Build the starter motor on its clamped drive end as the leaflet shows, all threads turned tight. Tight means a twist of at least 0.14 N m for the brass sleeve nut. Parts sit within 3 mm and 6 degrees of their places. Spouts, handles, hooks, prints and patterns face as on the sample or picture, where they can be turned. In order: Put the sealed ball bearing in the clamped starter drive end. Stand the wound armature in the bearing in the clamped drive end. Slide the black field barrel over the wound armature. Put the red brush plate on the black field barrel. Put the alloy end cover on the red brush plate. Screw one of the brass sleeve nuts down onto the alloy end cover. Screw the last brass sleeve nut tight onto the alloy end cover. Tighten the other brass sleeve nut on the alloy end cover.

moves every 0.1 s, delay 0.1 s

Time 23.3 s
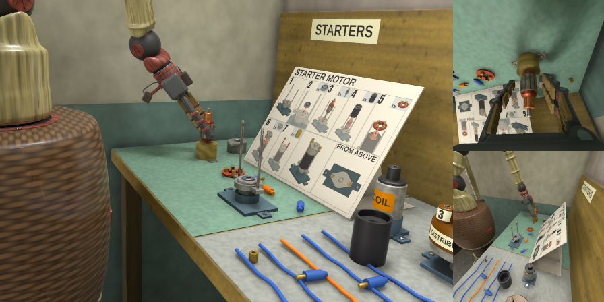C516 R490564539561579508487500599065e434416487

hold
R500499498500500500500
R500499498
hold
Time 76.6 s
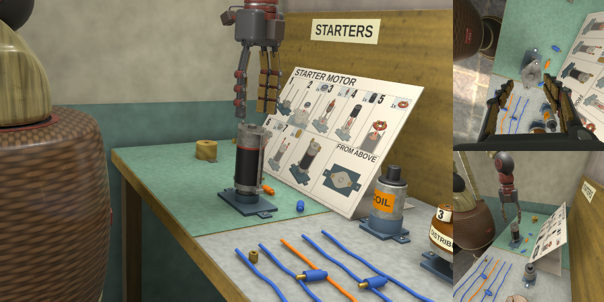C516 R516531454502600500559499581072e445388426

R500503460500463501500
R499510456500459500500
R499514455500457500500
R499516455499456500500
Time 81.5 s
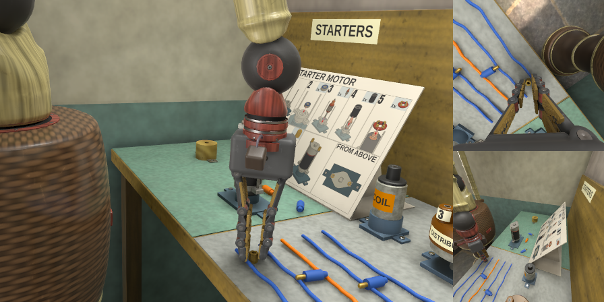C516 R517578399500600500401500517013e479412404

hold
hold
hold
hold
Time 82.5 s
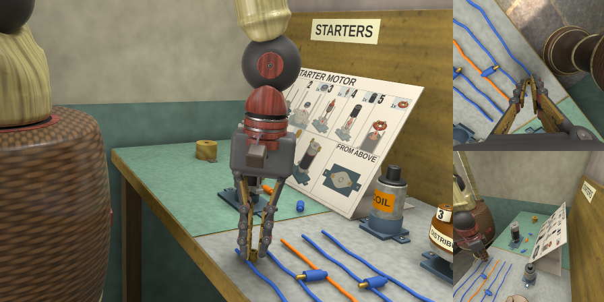C516 R517577400500600500401500516012e478411404

R498482509500492500500
R498477514500487500500
R497471521500480500500
R497467527500474500500
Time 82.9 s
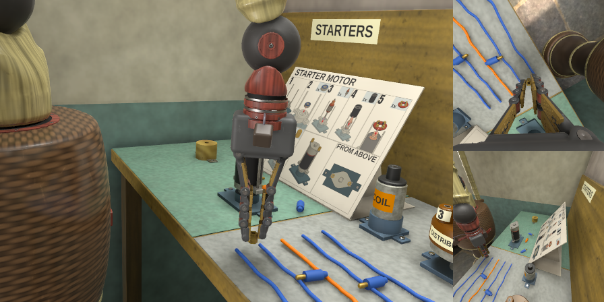C516 R516567406500600500400500493012e471405408

R497463533501468500500
R497461538501464501500
R496460541501462501500
R496461543501461501500
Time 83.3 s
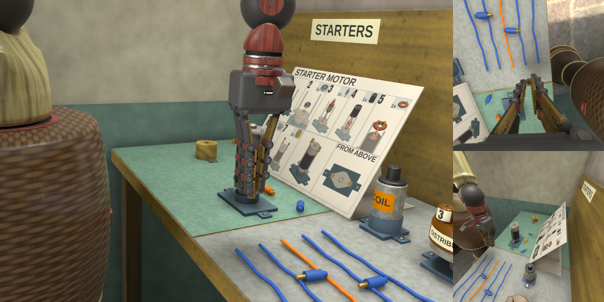C516 R515551422500600499416500446012e459396416

R497462544501460501500
R497463545501460501500
R496464546501460501500
R496465547501460501500
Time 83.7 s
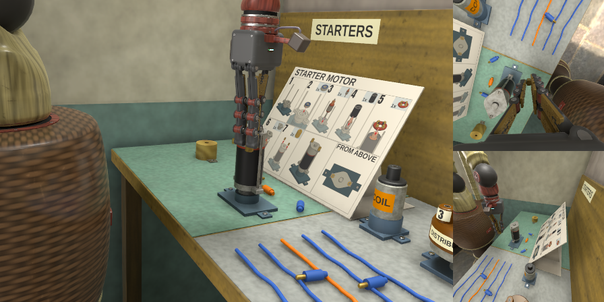C516 R514538438500600499452499412012e448390422

R496467546501461501500
R498470545502463501500
R498476542502466501500
R498482537501470501500
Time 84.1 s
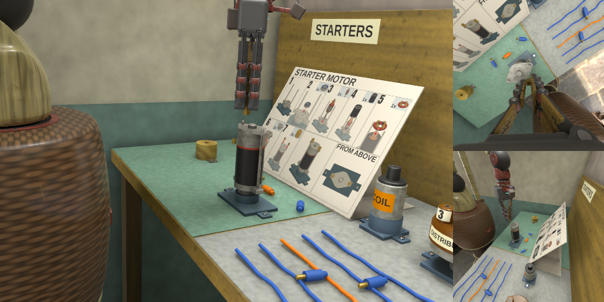C516 R512527457500600499502499400012e442387426

R498490529501476500500
R498496521501482500500
R499500512501489500500
R499502506501494500500
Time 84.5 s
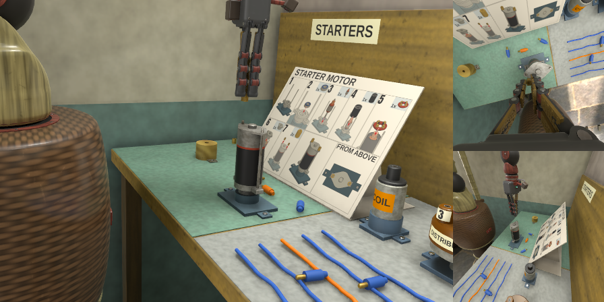C516 R512525467500600499529499404012e442387429

R499504502
R499503500501499500500
hold
R500500498
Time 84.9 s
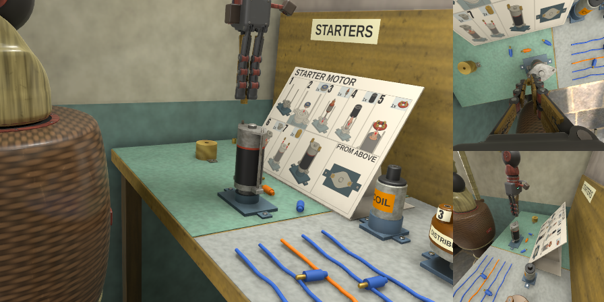C516 R512526468500600500531500405012e442388430

hold
hold
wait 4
R499498498
R500498497
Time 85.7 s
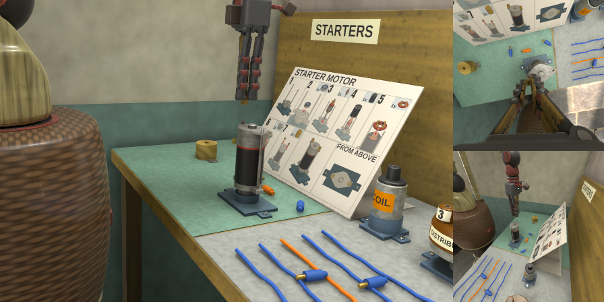C516 R512526468500600500531500405012e443388430

hold
hold
hold
R499500498
R499501498
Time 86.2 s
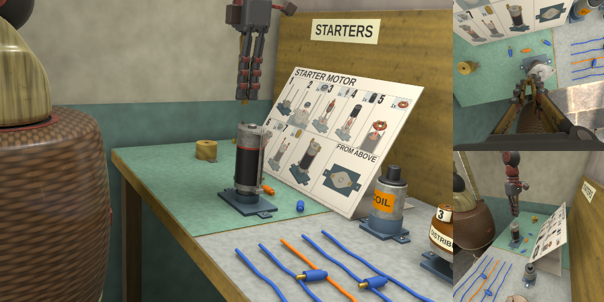C516 R512526467500600500531500405012e443388430

R499505498
R500509498
R500512498
R499512498
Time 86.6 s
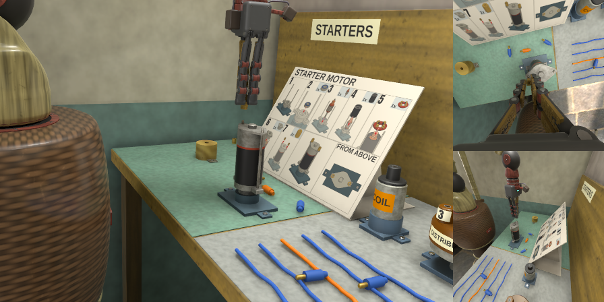C516 R512531467500600500531500405012e445389431

R499511499
R499509499
R499508499
R499507498
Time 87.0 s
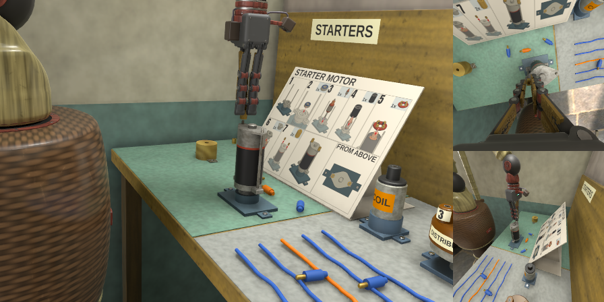C516 R512535467500600500531500405012e447390432

R500504498
hold
R500501497
hold
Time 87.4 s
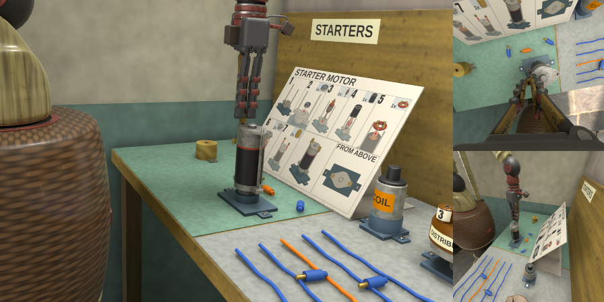C516 R512536468500600500531500405012e448391433

R500501497499500500492
hold
hold
R500501497500500500500
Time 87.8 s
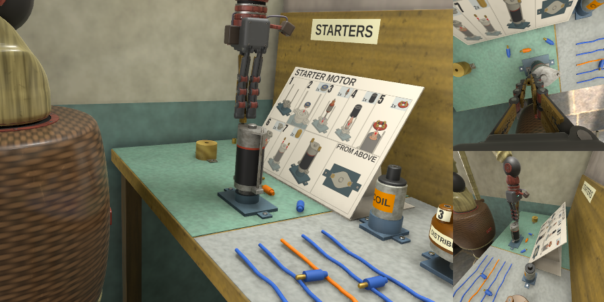C516 R512536468500600500531500405012e448391433

hold
hold
hold
R500501497499511500500
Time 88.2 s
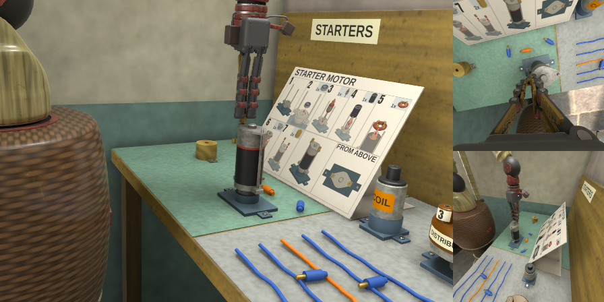C516 R512536468500600500531500405011e448391433

R500501497499524500500
R500501497499539500500
R500501497499549499500
R500501497499555499500
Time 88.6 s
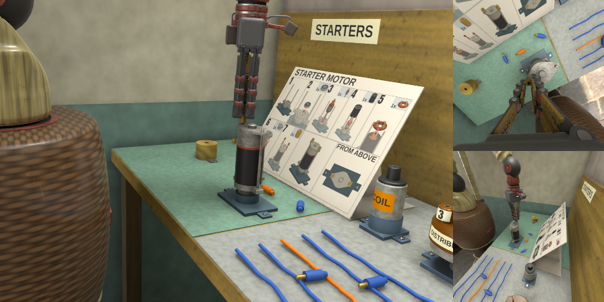C516 R512536468500600500474500403011e448391433

R500501497499557500500
R500501497499557500500
R500501497499557500500
R500501497499556500500
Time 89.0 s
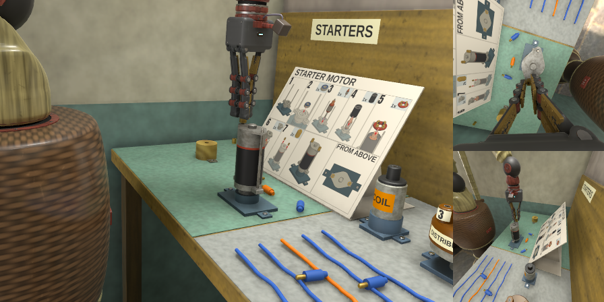C516 R512536468500600501418500443011e448391433

R500501497499557500500
R500501497499557500500
R500501497499557500500
R500501497499556500500
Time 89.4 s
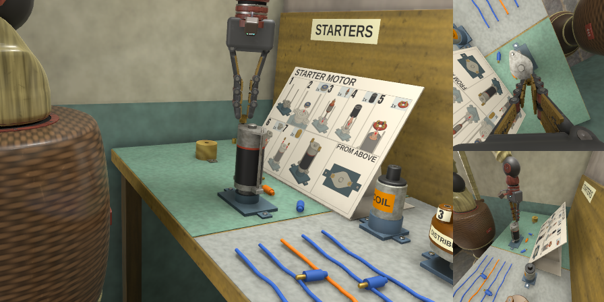C516 R512536467500600501402500518011e448391432

R500501497499556500500
R500501497499557500500
R500501497499557500500
R500501497500557500500
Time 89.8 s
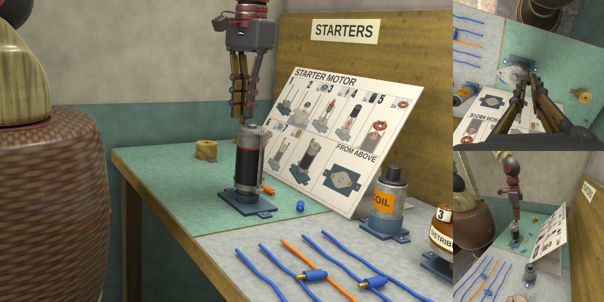C516 R512536467500600500444500583011e448391433

R500501497500557500500
R500501497499557499500
R500501497499557499500
R500501497499557499500
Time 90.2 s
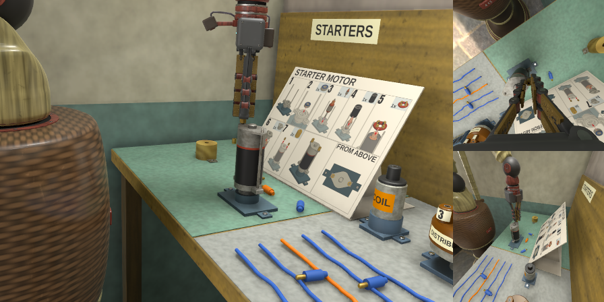C516 R512536467500600500520500598011e448391432

R500501497500557500500
R500501497499556499500
R500501498499557499500
R500501498499557499500
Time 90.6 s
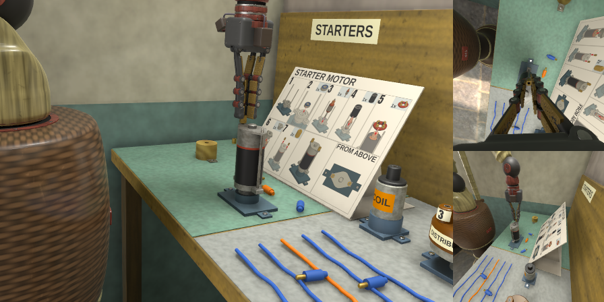C516 R512536467500600500589500546011e448391432

R500501497500557499500
R500501497499557499500
R500501497499557500500e506500504
R500501497499557500500
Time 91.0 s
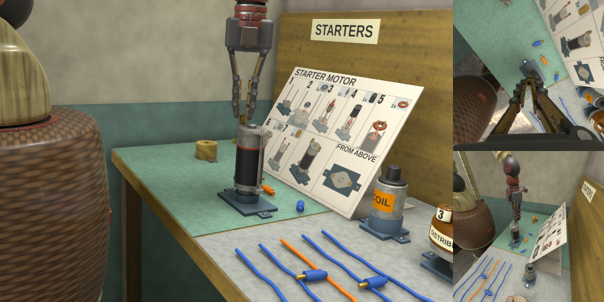C516 R512536467500600500598500479011e448391433

R500501497499555499500
R500501497499545499500
R500501497499534500500
R500501497499519500500
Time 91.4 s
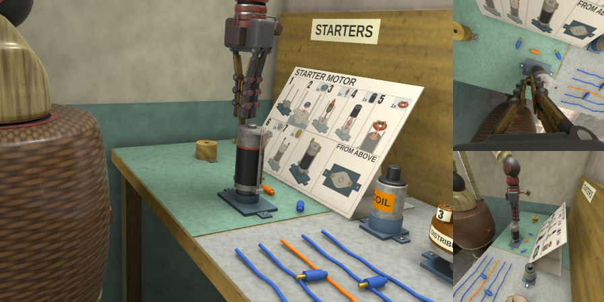C516 R512536468499600500562501422011e449391433

hold
hold
hold
R500501497499501500514
hold
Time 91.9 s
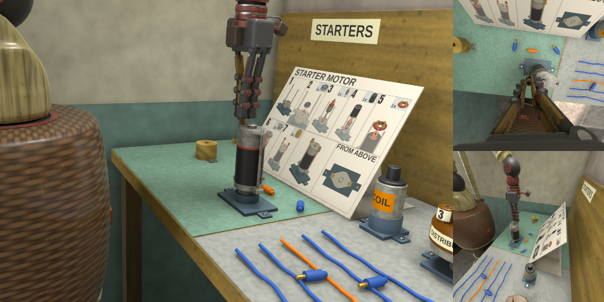C516 R512536468499600500560501420011e449391433

hold
hold
hold
R500500497499498499500
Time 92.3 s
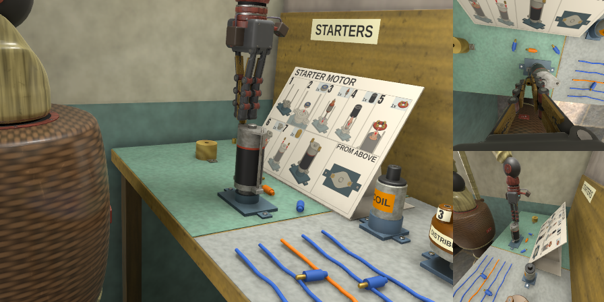C516 R512537467499600500560500420024e449391433

R499498499500489499500
R498498499500476500500
R499498499500461500500
R501498499501449500500
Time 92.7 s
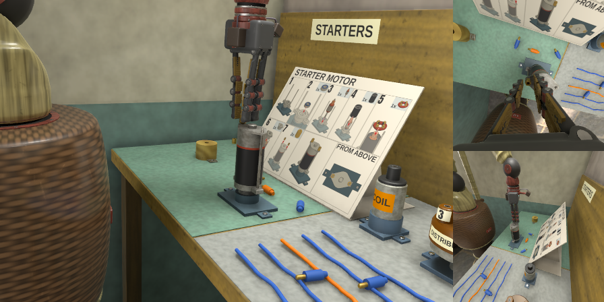C516 R512537467500600499587499450025e449391433

R501498499501443501500
R501498499500442501500
R500498499500442500500
R499498500501442500500
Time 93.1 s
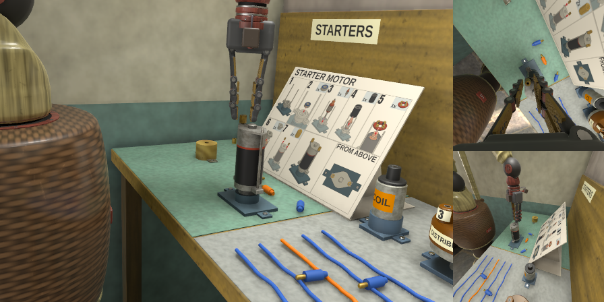C516 R512537467500600499596500529025e449391433

R499498499501441500500
R500498499500441501500
R500498499500442501500
R500498500501442501500
